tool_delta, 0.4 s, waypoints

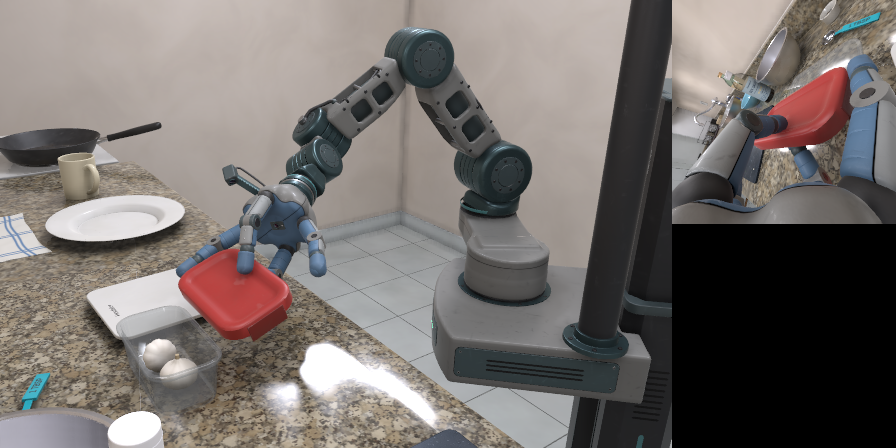R -113 334 710, -30 27 -92, 27 94 19, 0, tips 0 -7 157, 101 0 154, 0 10 157, -99 0 155. Camera 452, 0 36 93, 100 0 0

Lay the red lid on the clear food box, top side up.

R535480541499502501500t500507496i498500501m500489494r501500501
